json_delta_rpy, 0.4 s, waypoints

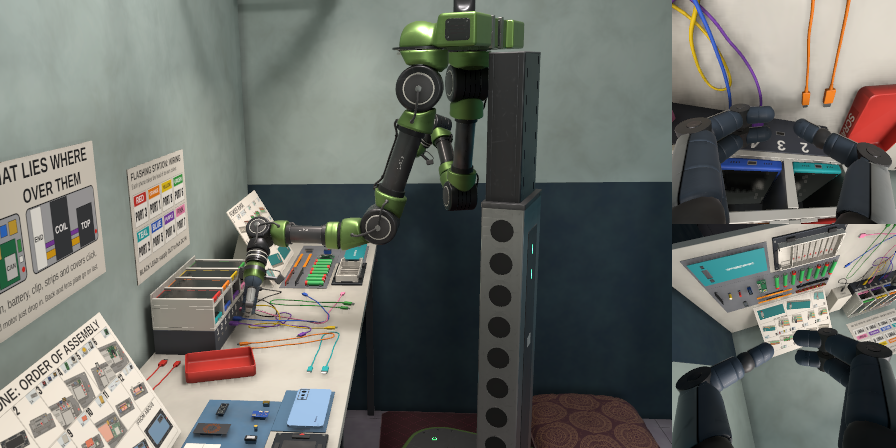R 420 -454 346, 57 46 -68, -40 88 26, 19, tips 0 -19 130, 12 17 131, -12 18 130. L 504 445 69, 12 19 -97, -52 85 10, 19, tips 0 18 129, 12 -18 130, -12 -19 131. Base. Camera -522 1917 735, 44 -87 -23, -89 -45 -3

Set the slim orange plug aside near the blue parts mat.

{"right": {"position": {"x": 0.6, "y": 0.2, "z": -0.1}, "rotation": {"roll": -0.1, "pitch": 0.0, "yaw": 0.0}, "grip": 0.16, "thumb": {"thumb_x": 0.0, "thumb_y": -0.2, "thumb_z": 0.1}, "index": {"index_x": 0.0, "index_y": 0.2, "index_z": 0.0}, "middle": {"middle_x": 0.0, "middle_y": -0.1, "middle_z": -0.8}}, "left": {"position": {"x": -16.6, "y": 37.6, "z": -20.3}, "rotation": {"roll": -0.3, "pitch": -0.8, "yaw": 9.1}, "grip": 0.16, "thumb": {"thumb_x": 0.0, "thumb_y": 1.1, "thumb_z": 0.5}, "index": {"index_x": 0.0, "index_y": -0.4, "index_z": 0.4}, "middle": {"middle_x": 0.0, "middle_y": 1.1, "middle_z": 0.5}}, "base": {"forward": -0.1, "left": -0.4, "turn_left": -0.1}}
